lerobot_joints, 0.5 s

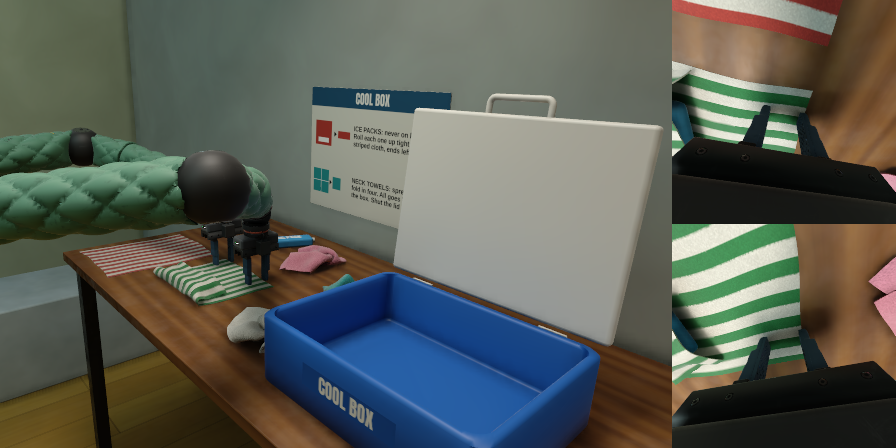R joints 109 57 -120 106 -84 74 -36, 758 -366 19, 0 0 -100, 99 -15 0, 41. L joints 94 8 -101 84 95 -80 -24, 787 -189 19, 0 -1 -100, 99 -16 0, 38. Torso joints 531. Camera -76 -1317 525, 74 61 -27, 64 -77 3
{"right_j1.pos": 109.0, "right_j2.pos": 56.9, "right_j3.pos": -119.8, "right_j4.pos": 105.7, "right_j5.pos": -84.2, "right_j6.pos": 73.6, "right_j7.pos": -35.9, "right_grip.pos": 37, "left_j1.pos": 94.2, "left_j2.pos": 8.1, "left_j3.pos": -100.5, "left_j4.pos": 83.6, "left_j5.pos": 94.8, "left_j6.pos": -79.9, "left_j7.pos": -24.4, "left_grip.pos": 35, "t1.pos": 531.5}

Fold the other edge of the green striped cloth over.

{"right_j1.pos": 108.5, "right_j2.pos": 56.8, "right_j3.pos": -119.9, "right_j4.pos": 105.6, "right_j5.pos": -84.4, "right_j6.pos": 73.3, "right_j7.pos": -35.8, "right_grip.pos": 37, "left_j1.pos": 93.8, "left_j2.pos": 8.1, "left_j3.pos": -100.7, "left_j4.pos": 83.5, "left_j5.pos": 94.5, "left_j6.pos": -79.7, "left_j7.pos": -24.4, "left_grip.pos": 35, "t1.pos": 531.5}
